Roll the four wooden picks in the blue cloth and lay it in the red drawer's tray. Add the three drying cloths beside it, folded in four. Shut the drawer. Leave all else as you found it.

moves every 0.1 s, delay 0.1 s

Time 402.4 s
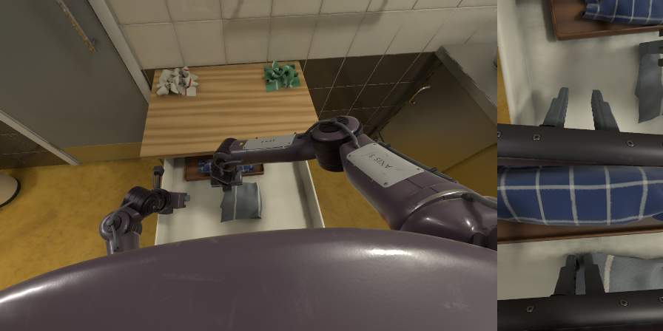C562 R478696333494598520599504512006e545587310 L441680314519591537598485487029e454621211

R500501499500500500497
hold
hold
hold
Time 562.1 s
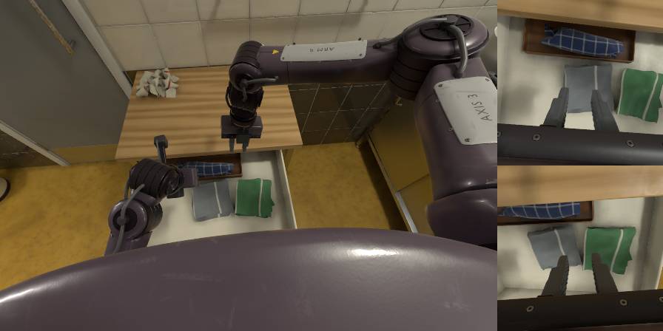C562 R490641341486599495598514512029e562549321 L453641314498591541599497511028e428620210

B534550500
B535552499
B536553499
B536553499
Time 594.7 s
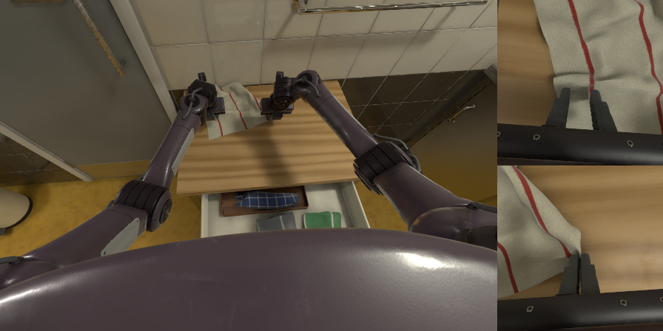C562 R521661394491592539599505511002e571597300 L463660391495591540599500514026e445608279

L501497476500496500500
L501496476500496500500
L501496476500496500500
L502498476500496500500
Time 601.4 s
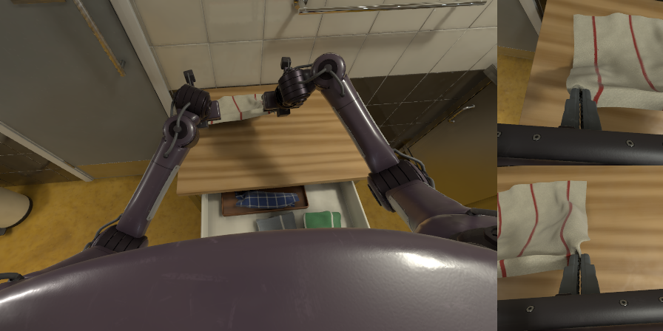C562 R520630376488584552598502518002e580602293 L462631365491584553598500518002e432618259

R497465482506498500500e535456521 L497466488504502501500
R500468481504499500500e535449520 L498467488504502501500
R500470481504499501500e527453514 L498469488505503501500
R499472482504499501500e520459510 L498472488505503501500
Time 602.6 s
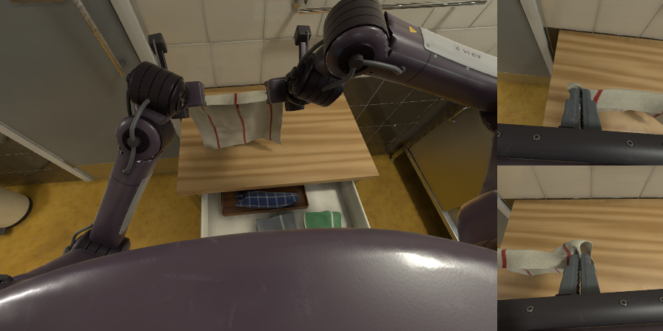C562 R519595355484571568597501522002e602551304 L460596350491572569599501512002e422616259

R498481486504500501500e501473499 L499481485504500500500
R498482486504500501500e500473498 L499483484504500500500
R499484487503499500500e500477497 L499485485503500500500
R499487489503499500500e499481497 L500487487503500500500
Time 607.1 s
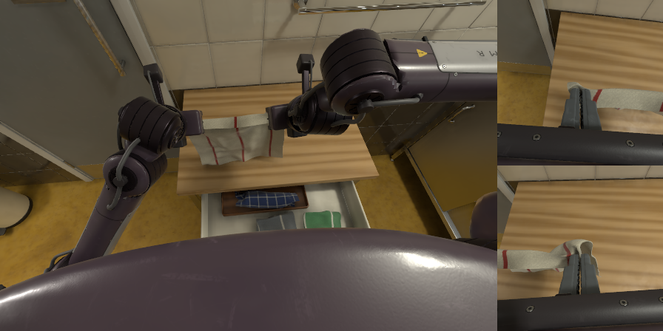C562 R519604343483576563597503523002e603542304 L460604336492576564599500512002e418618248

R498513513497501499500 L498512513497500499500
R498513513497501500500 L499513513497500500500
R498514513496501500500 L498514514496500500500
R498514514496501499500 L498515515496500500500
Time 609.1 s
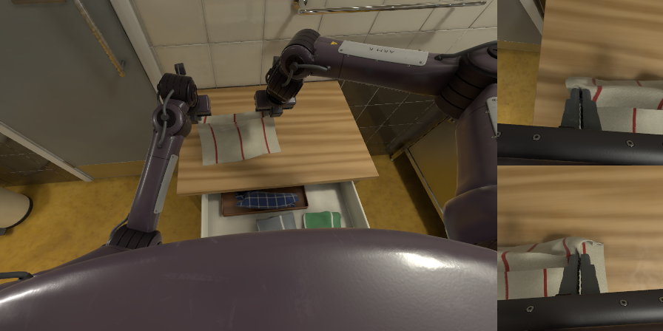C562 R515635374490591540599504516002e586554313 L457635367495591541599500512002e441618262

hold
hold
hold
hold
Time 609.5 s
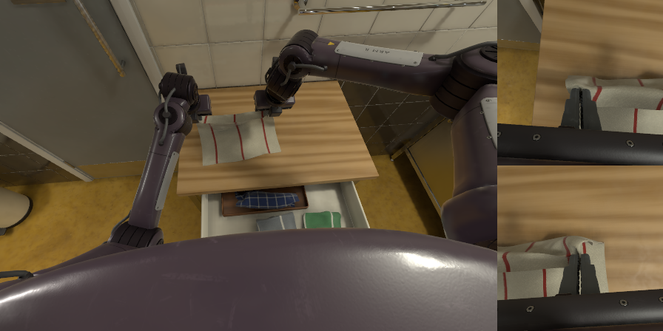C562 R515636375490591540599505515002e586554313 L457635368495591541599500512002e441618263

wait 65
L500500500
R500499501 L500500501
R500500504 L499499503
R499500506 L499499506
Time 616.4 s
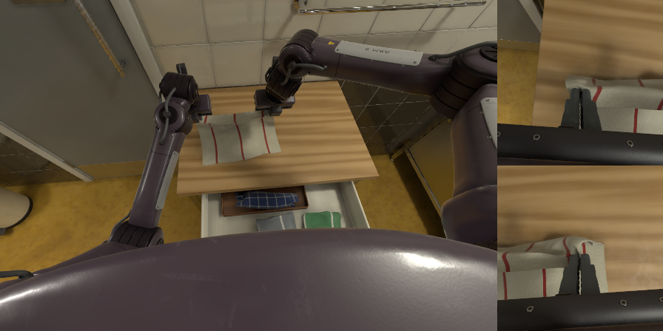C562 R515636376490591540599505515002e586554314 L457636369495591541599500512002e441617264

R499499508500500499500e492498504 L499500508
R499499510e489496505 L499500509
R499499511 L499499510
R499499511 L499499510500501500500
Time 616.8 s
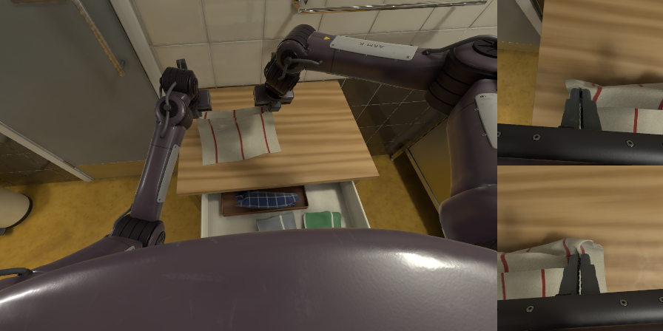C562 R515635381490591540599504515002e582552315 L456635374495591541599500512002e442615267

R500499511 L499499510
R499500511500501500500 L499500510
R499499511 L499500510
R499499510 L499500509
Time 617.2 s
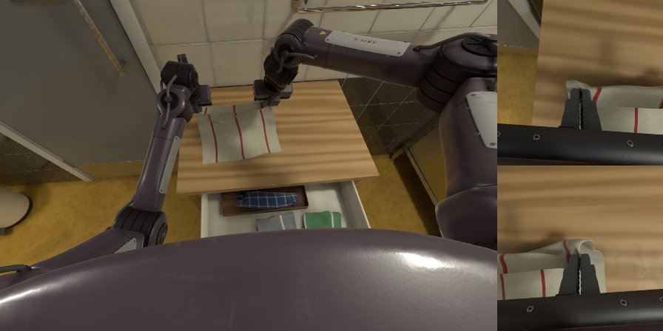C562 R514635387491591539599504514002e579553316 L456635379495591540599500511002e443613271

R499499509 L499499508
R500499506 L499499506
R500499504 L499499504
hold
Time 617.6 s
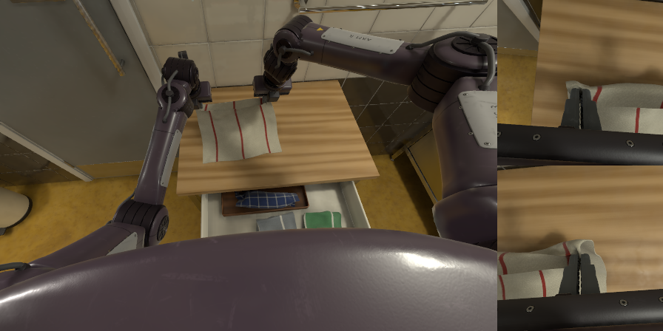C562 R514635390491591540599504514002e577553317 L456635382496591541599500511002e444611274

hold
hold
hold
R502499498 L501500498
R503499498 L504500496500499500500
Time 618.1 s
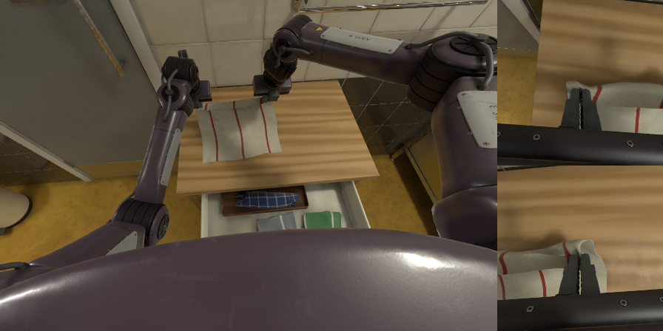C562 R515635390491591540599504514002e577553317 L456635382496591541599500511002e444611274

R505499496 L506499493
R506499494501499499500 L507499490500499500500
R507499492 L508499488500499499500
R507499491 L508500486500499499500
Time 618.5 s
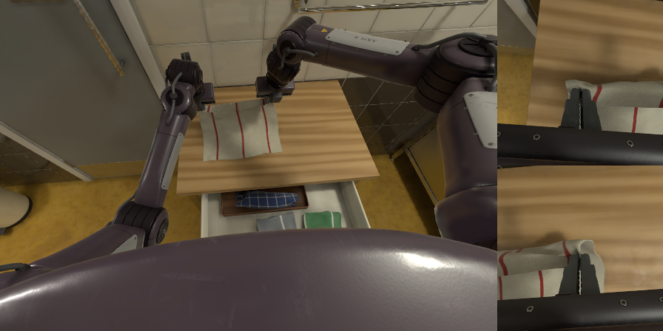C562 R517635388491591540599503515002e580553316 L459635379495591540599499513002e443613271

R506500489500499500500 L507500485500499500500
R505501487 L506501485500499500500
R505501486 L505502484499499499500
R504502485 L504502482
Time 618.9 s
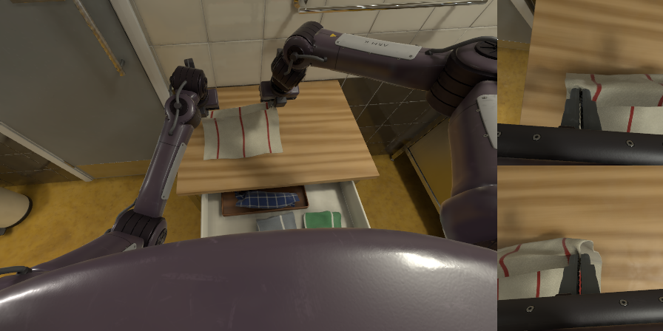C562 R520636383491591540599503516002e585553314 L462636372495592540599499515002e442615267

R503505482e506499497 L503504481
R502508479 L502507479
R501509479 L501509479
R501510479 L500511480
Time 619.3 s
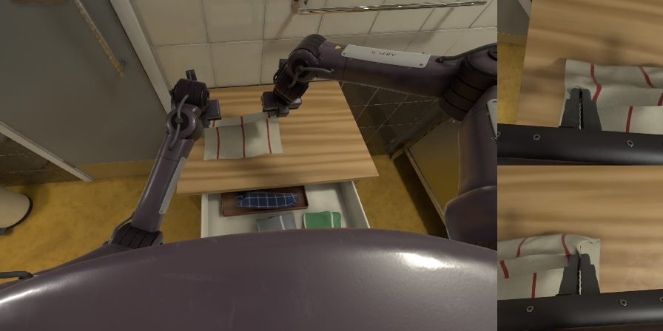C562 R521640375491591540599503516002e589554312 L464640364495592540599499515002e440619260

R501510480 L501511481
R501511481 L501511481
R502513482 L501512482
R501513483 L501512483
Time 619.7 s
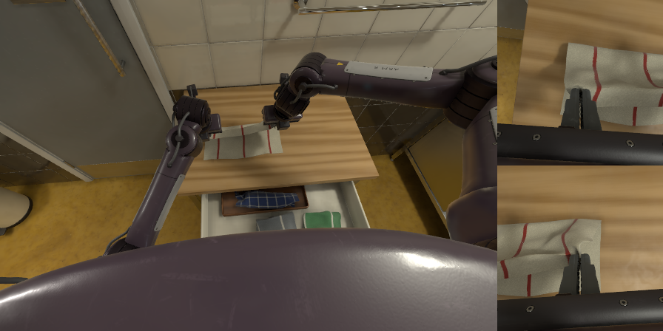C562 R522645367491591540599503516002e593557310 L464645356495592540599499515002e437621252

R501511485 L501512485
R501511487 L501511487
R501510489500500499500 L501511488
R500510489 L501510489
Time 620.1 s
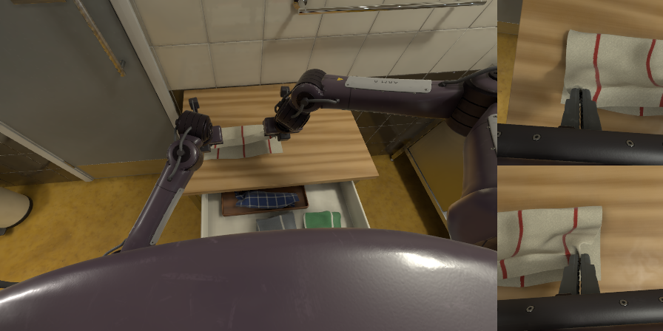C562 R523650362491591540599502516002e594560309 L465650350495592540599499515002e435622247

R500509490500500498500 L500509490
R501508491e497501502 L500508492
R500507493 L500508493
R500506495501500499500 L500507495
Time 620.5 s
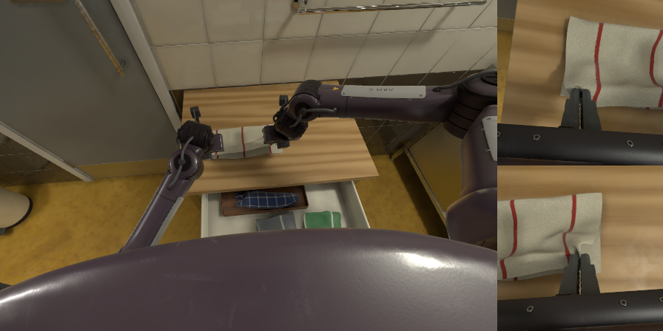C562 R523654358493591540599500516002e594561309 L465654347495592540599499515002e433623243

R500505496 L500504497
R500503498 L500503497
hold
hold
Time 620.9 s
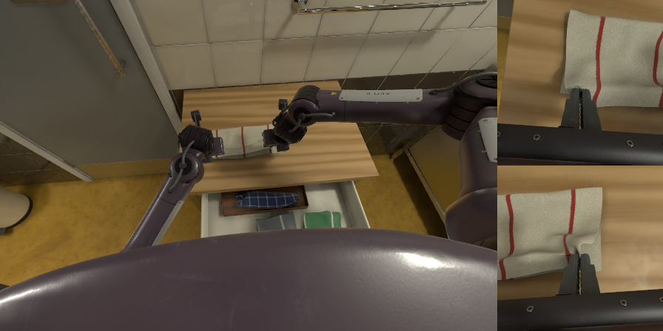C562 R523656358494591541599500516002e594562309 L465656346495592540599499515002e433623242

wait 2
R500502499500500499500 L500502501
R500504499 L499504503
R499506499500501500500 L499506506501501501500
R499508499500502500500 L500508507
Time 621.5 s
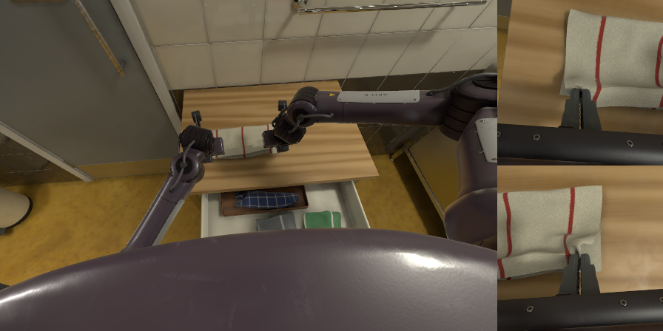C562 R523658358494591541599499515002e593563309 L465658348495591540599499514002e434623243

R500508499499502500500 L499508505501502501500
R500508499499502500500 L499507504
R500507499 L499507501
R500505498 L500506500
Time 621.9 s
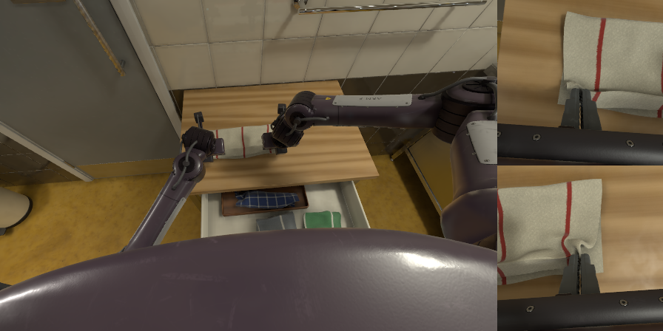C562 R523662358496592540599499513002e591565309 L465662350495591541599500513002e434623244

R500503499 L500505499
R500503499 L500503498
hold
R499501498 L499501499
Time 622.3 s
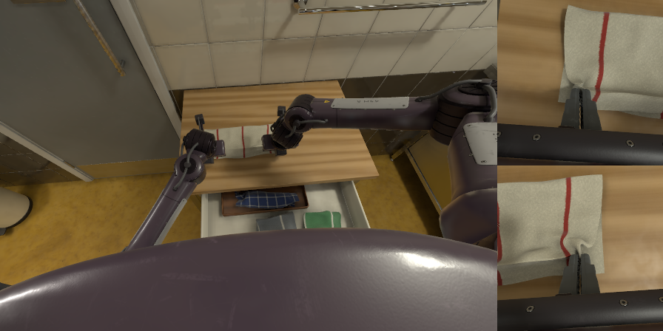C562 R523664358496592540599499513002e591566309 L465664350495591541599500513002e434623244

hold
R500500499
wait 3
R500499498 L500499498
R500499496 L500499497
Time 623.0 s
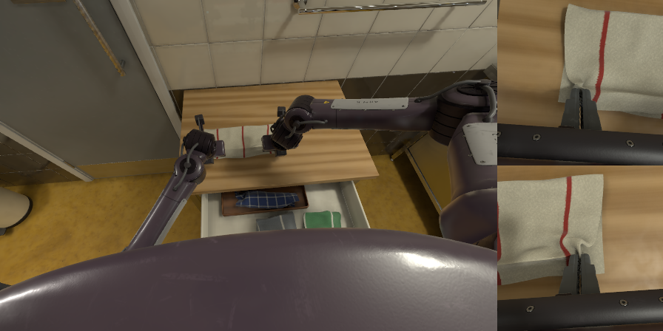C562 R523664357496592540599499513002e591566309 L465664350495591541599500513002e434623243

R500499494 L500500496
R500499494 L500499496
R500499494 L500499497
R500500495 L500500497
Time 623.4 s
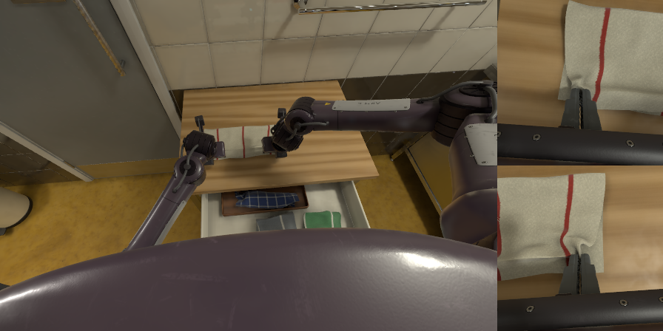C562 R523664355496592540599499513002e592566309 L465664349495591541599500513002e434623243

hold
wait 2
R500499499500501500526 L499499499500500500526
hold
R500500499500500500500 L500499499
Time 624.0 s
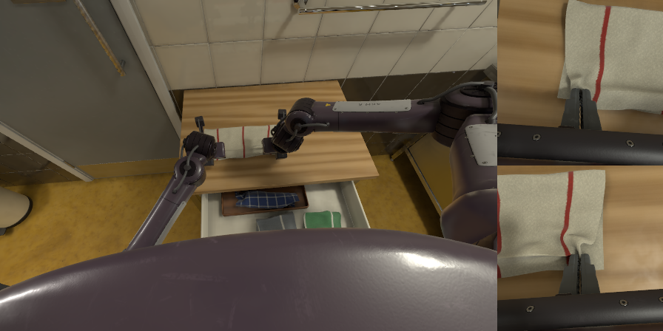C562 R523664355496592540599499512002e592566309 L465664348495591541599500513002e434623242

hold
hold
hold
hold
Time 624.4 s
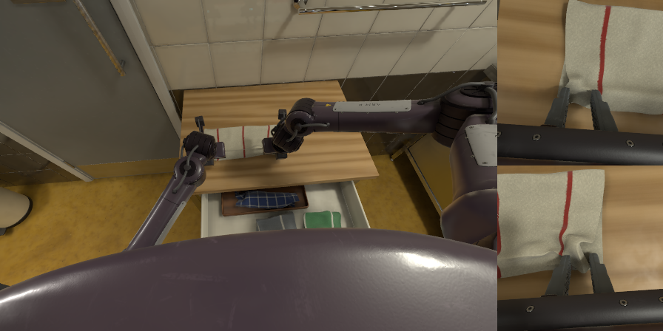C562 R524664355496592540599499512028e592566309 L465664348495591541599500513028e434623242

hold
R500499499 L499499499
R502499499 L497499499
R504499499e501497500 L495500499
R505499500e502496500 L495500498
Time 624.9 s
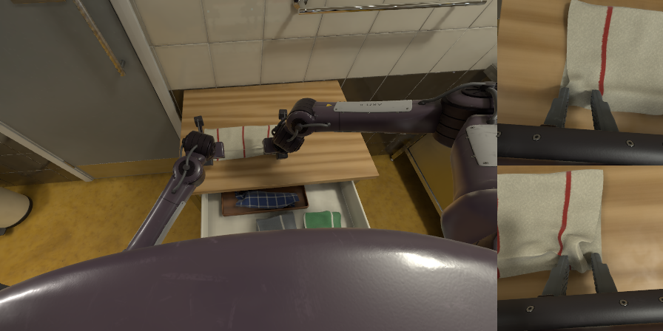C562 R525664355496592540599499512028e593566308 L464664348495591541599500513028e434623242

R505499500 L495499498
R504499499 L495499499
R503499499 L496499499
hold
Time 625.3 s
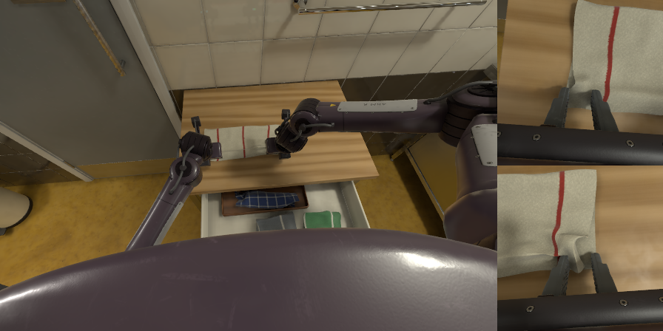C562 R526664355496592540599499512028e594565308 L462664348495591541599500513028e434623241

hold
hold
R500495500500500500516 L499496499500500500516
R501491500 L498491499
R502488500 L498487499
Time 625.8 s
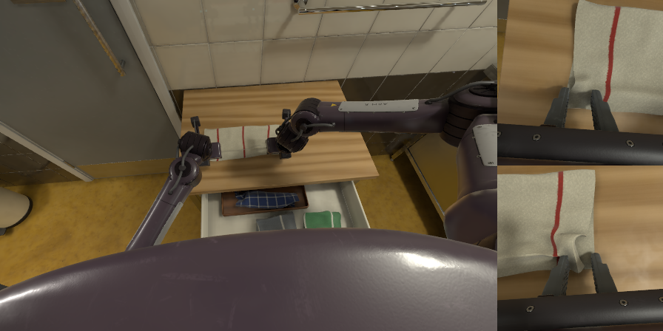C562 R527663355496592540599500512028e595564308 L462663348495591541599500512028e434623241

R502486501 L498485499
R502485501 L498485499
R501486501 L499487499
R499489503496500500500 L501491499501500500500
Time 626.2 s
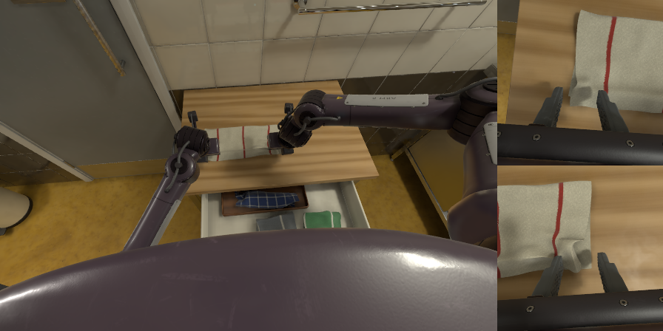C562 R528657356496592540599500512044e597562307 L462657348495591541599500512044e433623242

R496492506492500501500 L505495499503500499500
R491495513489500501500 L512498498504500499500
R487495521487499501500e469495518 L519498496505500499500
R484496525486499501500 L523498497506500498500
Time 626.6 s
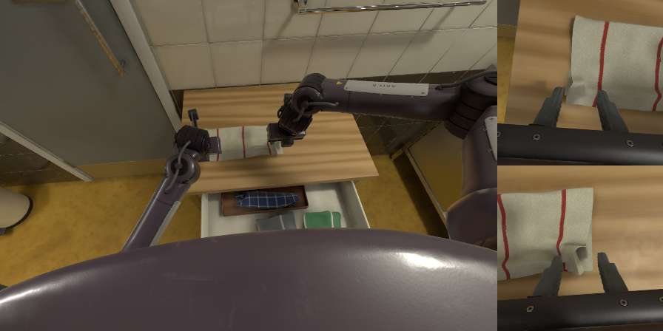C562 R525654361494596527599502512044e589560312 L466655347496589545599499512044e430623242

R482496527486500501500 L527498497505501498500
R482497523486500500500 L527498500505501499500
R483497519488500500500 L525499503504500500500
R481499514492500499500 L522500504
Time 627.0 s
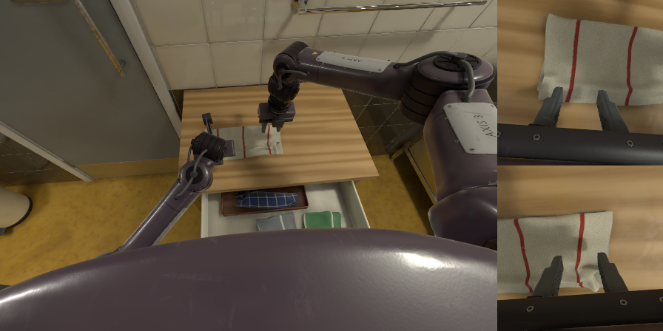C562 R517653372493600506599506512044e568560318 L477654347497586552599496512044e427621247

R479500509495500497500 L522501505501500501500
R474502505497500496500 L522502505
R471503502497500497500 L521503506500500502500
R475503499498500498500e438506489 L518502505
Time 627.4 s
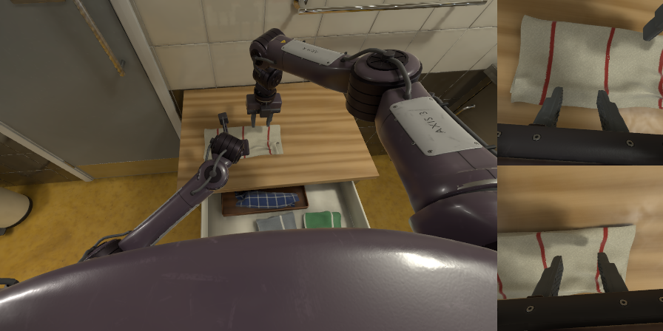C562 R507654376497600497599503512044e542562318 L487655350496585553599498512044e431619256

R482502497499500498500e448506485 L513502504
R484500498e456509484 L511502502500500501500
R483499497500500499500 L511502502
R485500495499500498500 L510502502
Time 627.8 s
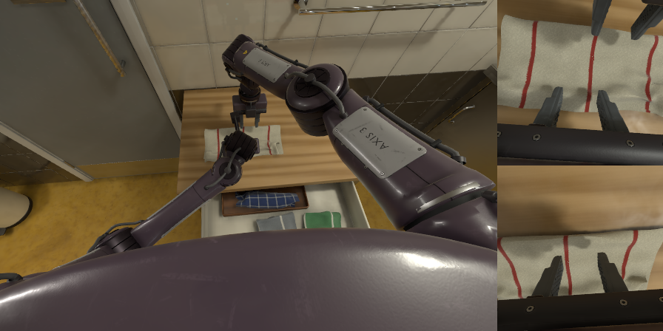C562 R497655376499600495599501512044e525564311 L493657352494585553599500512044e435618260

R492501495 L507501502
R499500496
L502499499
R502499497
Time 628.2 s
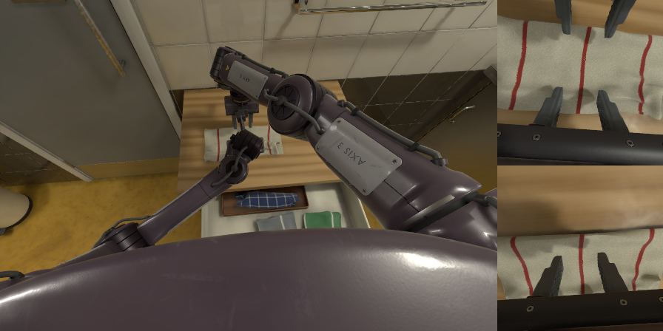C562 R494656375501600494599500512044e522565310 L495658353494585552599500512044e436618261

hold
hold
R502501497e504498502 L500500499501500501500
R502504496e505497503 L500502500502500501500
